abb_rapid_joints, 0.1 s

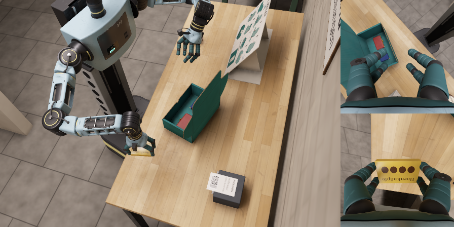R joints 66 63 -62 98 80 -98 3, 483 -331 944, 0 0 -100, 87 49 0, 83, tips 19 -48 131, 19 51 131, -19 51 131, -19 -48 131. L joints 73 50 -54 108 111 -92 33, 422 110 1071, -14 -52 -84, -91 40 -10, 43, tips 19 29 131, 19 -30 131, -19 -30 131, -19 29 131. Torso joints 688. Base. Camera 1019 -665 2119, -38 39 -84, 81 58 -10
T_ROB_R: MoveAbsJ [65.9,62.6,-61.8,98.3,80.0,-98.1,3.1], vmax, fine, tool0;
T_ROB_R: g_MoveTo 83.3;
T_ROB_R: Set_thumb [18.6,-48.1,130.8];
T_ROB_R: Set_index [18.6,51.4,131.3];
T_ROB_R: Set_middle [-18.6,51.4,131.3];
T_ROB_R: Set_ring [-18.6,-48.3,131.0];
T_ROB_L: MoveAbsJ [72.5,50.2,-54.3,107.7,110.6,-92.1,33.5], vmax, fine, tool0;
T_ROB_L: g_MoveTo 42.7;
T_ROB_L: Set_thumb [18.6,29.4,130.6];
T_ROB_L: Set_index [18.6,-29.5,131.0];
T_ROB_L: Set_middle [-18.6,-29.6,130.8];
T_ROB_L: Set_ring [-18.6,29.3,131.0];
Set_torso [688.3];
Set_base [0.0,0.0,0.0];

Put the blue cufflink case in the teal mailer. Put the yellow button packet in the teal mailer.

T_ROB_R: MoveAbsJ [66.5,52.6,-62.9,98.5,77.1,-99.9,19.7], vmax, fine, tool0;
T_ROB_R: g_MoveTo 68.3;
T_ROB_R: Set_thumb [18.6,-36.9,130.8];
T_ROB_R: Set_index [18.6,32.9,131.8];
T_ROB_R: Set_middle [-18.6,33.0,131.8];
T_ROB_R: Set_ring [-18.6,-31.0,130.8];
T_ROB_L: MoveAbsJ [73.0,46.8,-51.2,91.0,115.2,-92.1,29.4], vmax, fine, tool0;
T_ROB_L: g_MoveTo 36.9;
T_ROB_L: Set_thumb [18.5,26.5,130.6];
T_ROB_L: Set_index [18.6,-25.4,130.5];
T_ROB_L: Set_middle [-18.6,-25.4,130.3];
T_ROB_L: Set_ring [-18.6,25.1,130.4];
Set_base [0.2,-0.2,0.0];
